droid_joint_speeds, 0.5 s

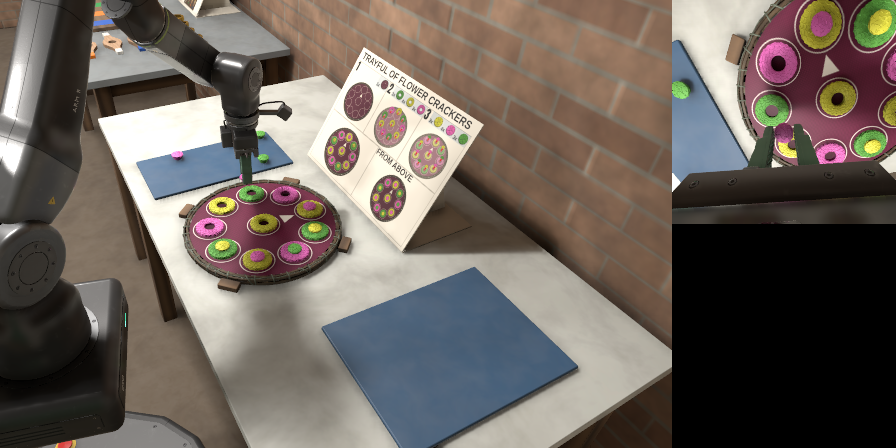R joints -52 45 86 0 49 52, 424 362 88, 0 1 -100, -1 -100 -1, 24. Torso joints 465. Base. Camera 331 -606 739, 23 74 -63, 96 -26 4

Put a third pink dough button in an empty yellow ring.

[0.28, -0.01, 0.25, 0.00, -0.24, -0.28, 0.79, 0.000, 0.000, 0.000, 0.000]
